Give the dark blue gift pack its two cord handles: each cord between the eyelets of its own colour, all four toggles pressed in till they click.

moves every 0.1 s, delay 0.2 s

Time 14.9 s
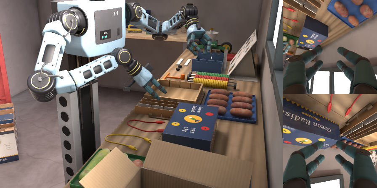C522 R518613541567572517476500597025t519479630i519520630m481520630r481480630e412590503 L571581597520571432596500529032t519524631i519476631m481476631r481524631e529576696

R497552501501500496500
R502550502501500497500e496511513
R508545503e504514513
R511541503e510515513
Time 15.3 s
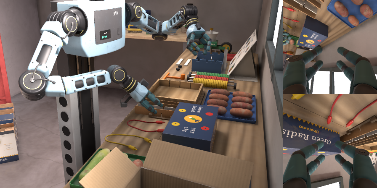C522 R515628540571568518476500597026t519479631i519521631m481521631r481479631e404591506 L571581597520571432596500529032t519524631i519476631m481476631r481524631e529576696

R511533504e511514512
R510525503
R506515503
hold
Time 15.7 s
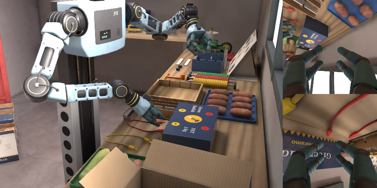C522 R519642541572567518476500597028t519478631i519522631m481522631r481478631e406596510 L571581597520571432596500529032t519524631i519476631m481476631r481524631e529576696

hold
hold
hold
R500500500
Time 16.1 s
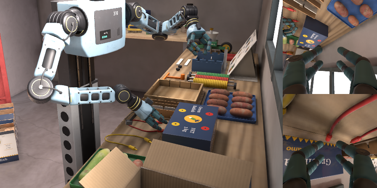C522 R520646542572567518476500597028t519478631i519522631m481522631r481478631e408598512 L571581597520571432596500529032t519524631i519476631m481476631r481524631e529576696

R501501500500499499500
R503503500
R503503500499498499500
R504504500
R504504500500498500500
R503505500
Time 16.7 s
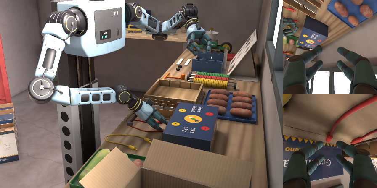C522 R521647542572567519475500597028t519478631i519522631m481522631r481478631e409598512 L571581597520571432596500529032t519524631i519476631m481476631r481524631e529576696

R501505500500499500500
R500506500
R499506500
R499507500
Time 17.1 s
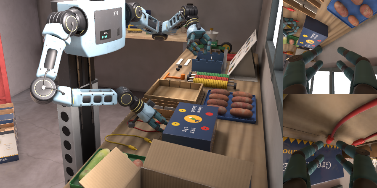C522 R523649542572567520473500596028t519478631i519522631m481522631r481478631e410598512 L571581597520571432596500529032t519524631i519476631m481476631r481524631e529576696

R499507500
R499507500
R499500500
hold
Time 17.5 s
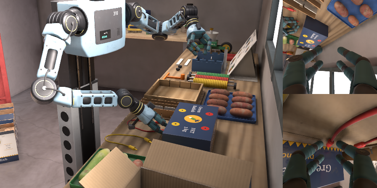C522 R523651542572567520473500596027t519478631i519522631m481522631r481478631e410599513 L571581597520571432596500529032t519524631i519476631m481476631r481524631e529576696

hold
hold
Rt500500499i500501500
hold
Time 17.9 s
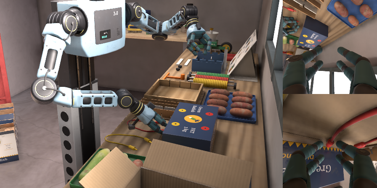C522 R523651542572567520473500596027t518478631i519522631m481522631r481478631e410599513 L571581597520571432596500529032t519524631i519476631m481476631r481524631e529576696

Rt500503500i500498500m500497500r500503500
Rt500504500i500495500m500495500r500505500
Rm500495500r500505500
Rt500505500i500495500m500495500r500505500
Rt500504500i500495500m500495500r500505500
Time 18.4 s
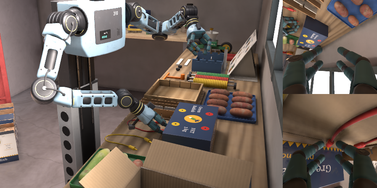C522 R523651542572567520473500596023t518481631i519520631m481519631r481481631e410599513 L571581597520571432596500529032t519524631i519476631m481476631r481524631e529576696

Rt500504500i500495500m500495500r500505500
Rt500504500i500495500m500495500r500505500
Rt500504500i500494500m500495500r500505500
Rt500504500i500494500m500495500r500505500
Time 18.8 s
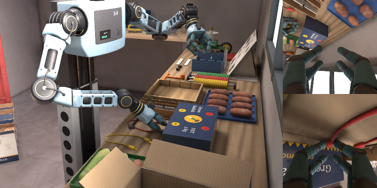C522 R523651542572567520473500596015t518486631i519516631m481514631r481486631e410599513 L571581597520571432596500529032t519524631i519476631m481476631r481524631e529576696

Rt500499500i500499500m500495500r500505500
Rm500495500r500505500
Rt500502499i500495498m500498499r500502499
Rt500508497i500488495m500492496r500508496
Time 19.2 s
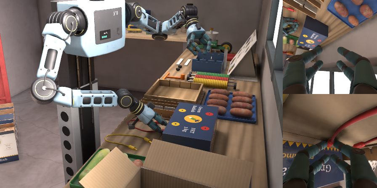C522 R523651542572567520473500596012t518487631i519515632m481508631r481492631e410599513 L571581597520571432596500529032t519524631i519476631m481476631r481524631e529576696

Rt500512495i500481492m500486492r500514492
R499500500t500513495i500479491m500484491r500516491
hold
hold
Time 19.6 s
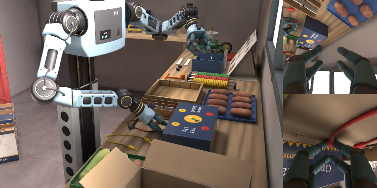C522 R523651542572567520473500596008t518489630i519513631m481506630r481494630e410599513 L571581597520571432596500529032t519524631i519476631m481476631r481524631e529576696

Ri500481491
hold
R499501500
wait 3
R499498500
R499493500
R499486500t500511496i500482492m500487493r500513493
R499479500500499500500t500507497i500487495m500492496r500508496
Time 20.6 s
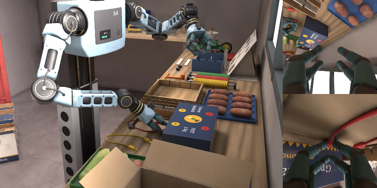C522 R523651542572567520473500596008t518489631i519513631m481505630r481495630e410599513 L571581597520571432596500529032t519524631i519476631m481476631r481524631e529576696

R499472501t500505498i500491497m500495498r500505498
R499467502
R498461503500498499500e501491488
R498455504e502489486
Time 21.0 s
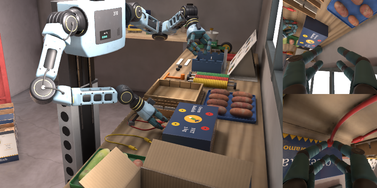C522 R523645542572567520473500596009t518488631i519513631m481506630r481494630e410598511 L571581597520571432596500529032t519524631i519476631m481476631r481524631e529576696

R497449506501498500500i500490496m500494497r500506497
R497443508501498500500t500507497i500488495m500492496r500508496
R496439511501497500500t500508497i500486494m500490495r500510495
R497434513500497499500t500510496i500484493m500489494r500511494
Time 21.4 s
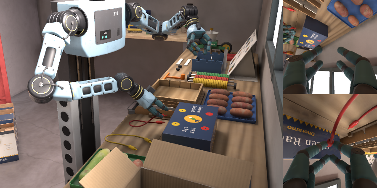C522 R522631543572567521471501596009t518488631i519513631m481506630r481494630e410595508 L571581597520571432596500529032t519524631i519476631m481476631r481524631e529576696

R496432515500497499500t500511496i500483493m500487494r500513494
R496430516500497499500t500512495i500481492m500486493r500514493e529493490
R497430517500497500500i500481491e537493491
R498430518500497500500e545492492
